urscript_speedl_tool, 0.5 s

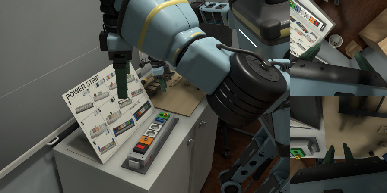R 77 657 1193, 23 97 -6, 19 1 98, 28. L -56 294 574, 0 100 0, 1 0 -100, 110. Base. Camera 753, -1 51 86, 100 2 0

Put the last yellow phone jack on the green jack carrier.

speedl(in_tool([0.060, 0.041, -0.013, 0.15, -0.05, 0.70]), a=5) # right
rq_move(189) # right
speedl(in_tool([0.000, 0.000, 0.000, 0.00, 0.00, 0.00]), a=5) # left
rq_move(0) # left
set_base([0.000, 0.000, 0.000])
